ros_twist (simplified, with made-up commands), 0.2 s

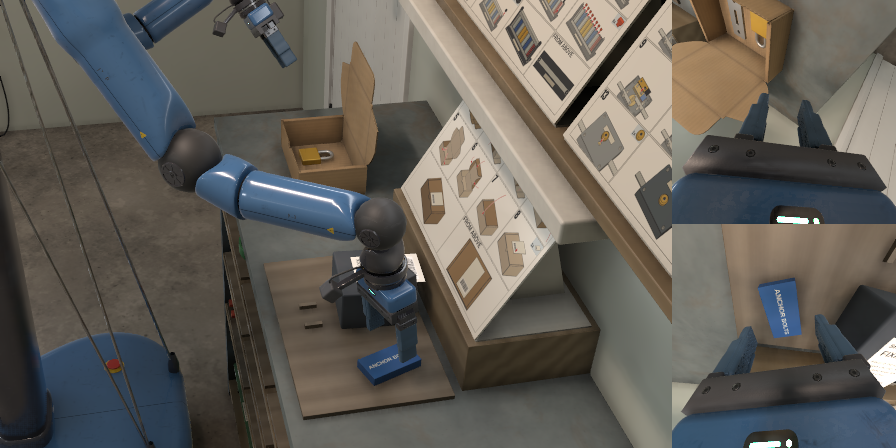R 537 -563 71, 14 0 -99, -32 95 -4, 78. L 521 232 157, 49 -43 -75, 1 87 -50, 40. Base. Camera 160 -1668 1124, 20 79 -59, 97 -22 3

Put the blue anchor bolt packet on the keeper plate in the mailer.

right_twist: {linear: {x: 0.001, y: -0.006, z: -0.100}, angular: {x: -0.01, y: 0.48, z: 0.00}}
right_gripper: {position: 0.078}
left_twist: {linear: {x: 0.000, y: 0.000, z: 0.000}, angular: {x: 0.00, y: 0.00, z: 0.00}}
left_gripper: {position: 0.040}
cmd_vel: {linear: {x: 0.000, y: 0.000}, angular: {z: 0.00}}
